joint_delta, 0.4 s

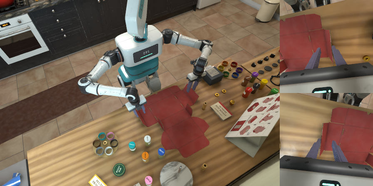R joints 101 54 -97 105 -78 84 -129, 450 -222 87, 0 14 -99, 1 99 14, 45. L joints 75 48 -63 104 -91 101 -126, 455 205 87, 1 -14 -99, 1 99 -14, 45. Torso joints 256. Base. Camera 1053 -449 1166, -56 22 -80, 46 89 -7

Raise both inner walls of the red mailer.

R466478518496520444510499 L473474510494515448512499 T498 B500500500
